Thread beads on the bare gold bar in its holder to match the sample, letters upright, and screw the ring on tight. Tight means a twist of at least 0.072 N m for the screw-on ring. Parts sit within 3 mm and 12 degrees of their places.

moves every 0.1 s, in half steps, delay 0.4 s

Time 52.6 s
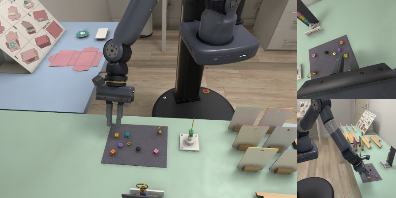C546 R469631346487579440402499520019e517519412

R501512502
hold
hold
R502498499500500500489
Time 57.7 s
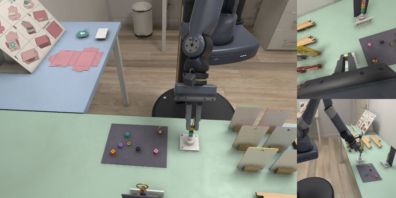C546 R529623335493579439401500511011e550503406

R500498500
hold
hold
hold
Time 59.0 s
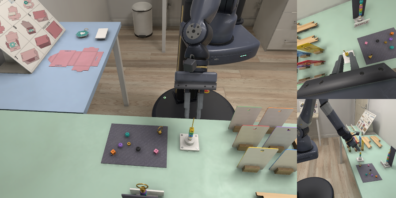C546 R529614342492578438401499512020e553497414

R428518473506522498500
R443522456502518501500
R459530447503514503500
R474548455504512501500
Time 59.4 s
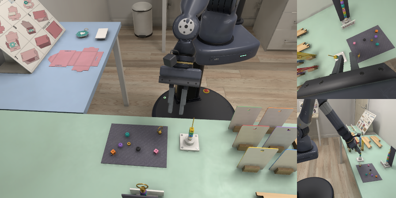C546 R515614344485581443404501528020e550496417

R485560471506510498500
R494554485506506498500
R498536494504504499500
R501516502
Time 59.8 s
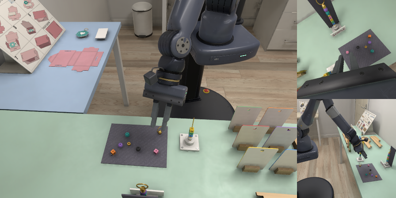C546 R504620334478582448408500539020e544503409

R501504502
R501498502500500500500
hold
hold
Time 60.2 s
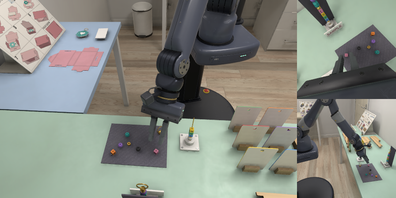C546 R502630331477584452410500543020e541511400

R498508494
R498520486
R499532482
R499538484
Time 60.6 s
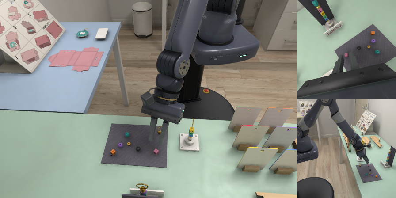C546 R502630331477584452410500543020e541511400

R499534490
R501524498
R500510500
hold
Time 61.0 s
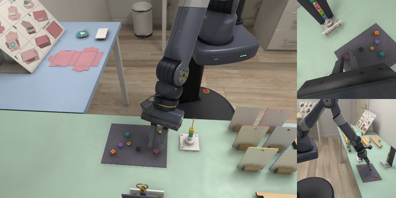C546 R502636327477584452410500543020e539517395

R501498502
R501498502500500500488
hold
hold
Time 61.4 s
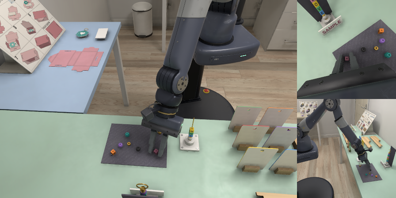C546 R502640327477584452410500543020e538519394

hold
hold
hold
R502486499
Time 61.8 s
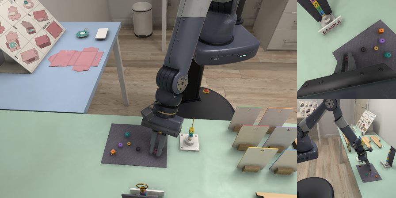C546 R502640327477584452410500543011e538519394

R503470503500498500500
R516448512501492502500
R530432523501486502500
R545422533502484499500
R553420539502482499500
R560422541502478499500
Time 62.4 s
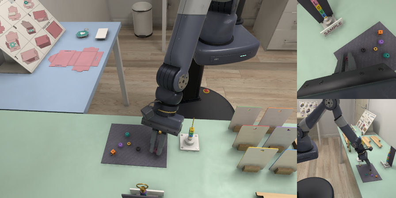C546 R502636327477584452409499542011e540515397

R562424540499478498500
R562432534499478498500
R561446522499478498500
R550466508499482498500
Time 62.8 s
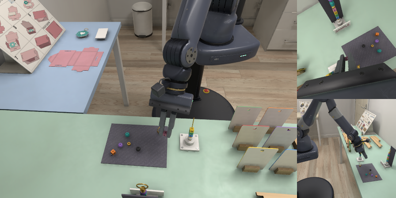C546 R512619334483585450405498530011e548501410

R534484501500488500500
R516496497
R506498498
hold
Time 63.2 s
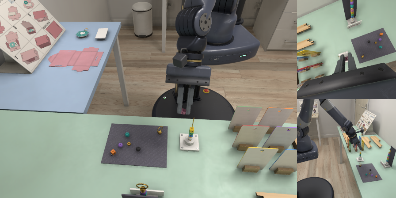C546 R525606340492585447401499514011e556493421

hold
R501500496
R501500489
R503502482
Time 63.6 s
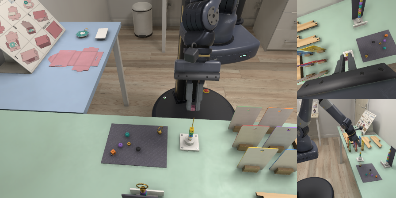C546 R529605340493585447401499511011e557493421

R503504480
R504506484
R502506491
R501506496
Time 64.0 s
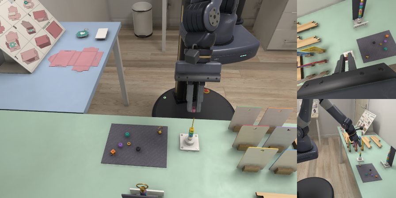C546 R529605338493585447401499511011e557493420

R500508500
R501510502
R499512502
R500516500
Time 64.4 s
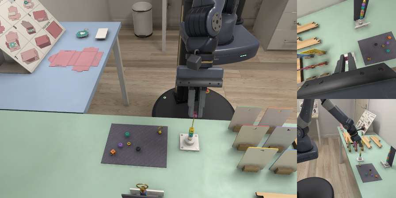C546 R529606335493585447401499511011e556494417

R500522500
R501538502
R499552502
R499544502
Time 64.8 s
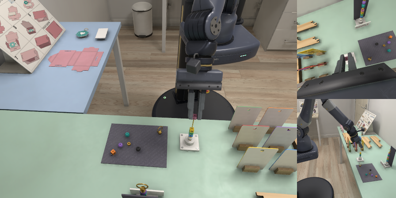C546 R529609335493585447401499511011e556495416

R501530502500500500509
R501514502
hold
hold
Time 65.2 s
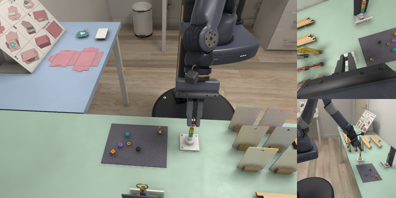C546 R529619335493585447401499511011e553500409

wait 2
R500508500
R500516500500500500490
R500512500
hold
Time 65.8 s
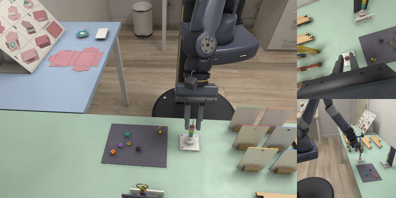C546 R529621335493585447401499511020e552501408

hold
R501500502500500500509
hold
hold
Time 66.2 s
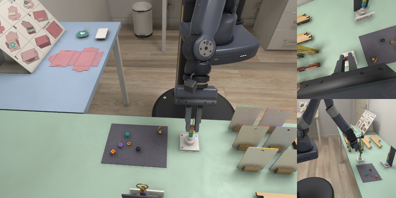C546 R529623335493585447401499511012e551502406

hold
hold
hold
R500488508
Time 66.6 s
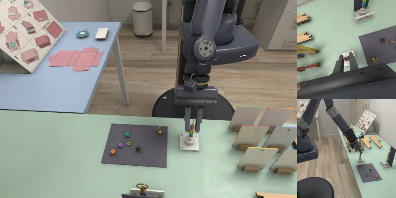C546 R529623335493585447401499511021e551502406

R503476516
R502456529498500501500
R500444535
R489450534496508499500
R474466524492516500500
R447480511488528501500
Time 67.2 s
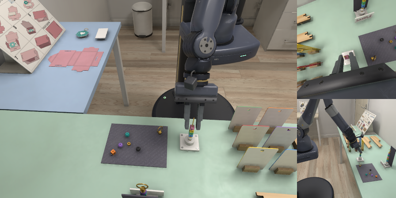C546 R530620337493585447401499511021e553499411

R424488504488538501500
R407494496488544501500
R397494489486548502503
R394496487486550510500
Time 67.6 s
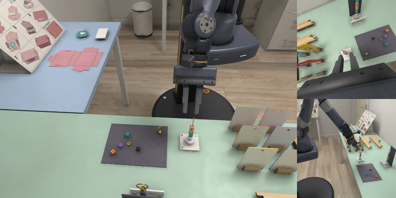C546 R526610343488582444402499519021e554494419

R398496486491550517500
R406508486493546511495
R417526489493542498500
R441546492498534492500
